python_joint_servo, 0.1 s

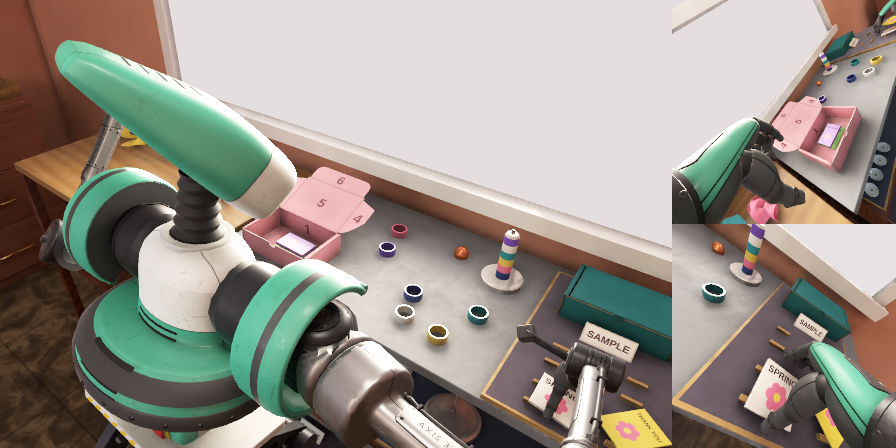R joints 98 104 -103 111 86 -38 9, 440 -468 837, 0 11 -99, 100 -1 0, 95, tips 15 -8 124, 21 102 125, 4 101 125, -13 102 121, -28 101 104. L joints 0 53 56 121 97 -94 -23, 380 402 1043, 22 -15 -96, -79 56 -27, 55, tips 15 1 125, 15 -94 126, 6 -44 75, -10 -40 66, -22 -39 59. Torso joints 202. Base. Camera -261 -506 1590, 65 52 -56, 62 -78 0
right.servo_j([1.710, 1.821, -1.792, 1.930, 1.499, -0.671, 0.155])
right.gripper.move(0.095)
right.move_thumb(0.015, -0.008, 0.124)
right.move_index(0.021, 0.102, 0.125)
right.move_middle(0.004, 0.101, 0.125)
right.move_ring(-0.013, 0.102, 0.121)
right.move_little(-0.028, 0.101, 0.104)
left.servo_j([-0.007, 0.917, 0.969, 2.113, 1.693, -1.638, -0.398])
left.gripper.move(0.055)
left.move_thumb(0.015, 0.001, 0.125)
left.move_index(0.015, -0.094, 0.126)
left.move_middle(0.006, -0.044, 0.075)
left.move_ring(-0.010, -0.040, 0.066)
left.move_little(-0.022, -0.039, 0.059)
torso.move(0.202)
base.move(0.000, 0.000, 0.000)

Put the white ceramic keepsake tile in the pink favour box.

right.servo_j([1.696, 1.811, -1.808, 1.919, 1.493, -0.642, 0.155])
right.move_thumb(0.015, -0.008, 0.125)
right.move_index(0.020, 0.101, 0.125)
right.move_middle(0.004, 0.102, 0.125)
right.move_little(-0.028, 0.102, 0.104)
left.move_thumb(0.015, 0.000, 0.125)
left.move_index(0.015, -0.094, 0.125)
